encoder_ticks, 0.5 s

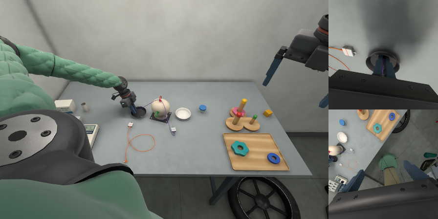R joints 101 31 -79 124 107 -98 95, 543 13 538, 0 0 -100, 0 -100 0, 110. L joints 80 87 -119 98 109 -45 -69, 529 663 21, 7 -34 -94, 91 41 -8, 7. Torso joints 818. Camera 123 59 777, 52 45 -73, 65 -76 0
3203,2397,1144,3458,3268,935,3132,110,2958,3042,690,3162,3288,1534,1258,7,818

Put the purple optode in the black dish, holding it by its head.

3203,2397,1144,3457,3268,935,3132,110,2956,3045,691,3162,3296,1537,1249,22,818
